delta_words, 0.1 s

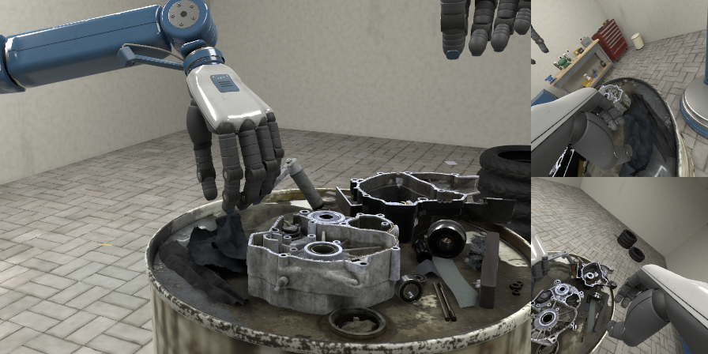R 218 33 697, 0 100 0, 46 0 89, 42, tips 21 35 177, 30 99 178, 6 98 178, -18 99 173, -39 103 155. L -67 273 883, 0 100 0, -57 0 82, 46, tips 21 -33 176, 30 -100 178, 6 -100 178, -18 -101 173, -39 -104 155. Camera 366, 0 27 96, 100 0 0

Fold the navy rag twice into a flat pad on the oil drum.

R right 0 tipaway 0 close 1t500500500i500500499r500500500l500500500 L down 3 near 5 cw 9 open 1t500500500i500500500m500501500r500500500l500500500
